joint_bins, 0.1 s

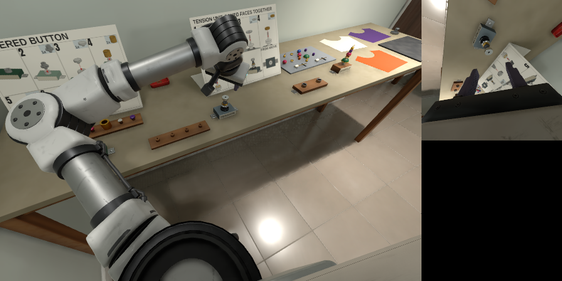R joints -39 101 71 118 102 83 136, 730 -200 1023, 55 -22 -81, 57 80 17, 60. Torso joints 564. Base. Camera 244 -20 1351, 62 -16 -77, -26 -97 0

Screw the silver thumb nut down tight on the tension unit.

done
